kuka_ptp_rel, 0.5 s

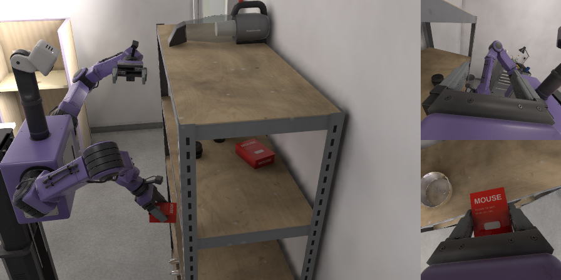R joints 130 21 44 132 44 70 103, 448 -99 944, 58 -7 -81, -13 -99 0, 74. L joints 144 73 73 114 21 -64 147, 364 116 1398, -5 -100 -7, -100 4 9, 94. Torso joints 760. Camera 429 -1204 1884, 15 85 -50, 98 -17 0

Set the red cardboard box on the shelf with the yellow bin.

R: PTP_REL {A1 -10.75, A2 1.74, A3 -6.41, A4 -16.66, A5 -4.67, A6 -14.83, A7 -4.28}
R: GRIP(71.3)
L: PTP_REL {A1 -0.01, A2 0.08, A3 -0.01, A4 0.06, A5 -0.01, A6 -0.01, A7 -0.02}
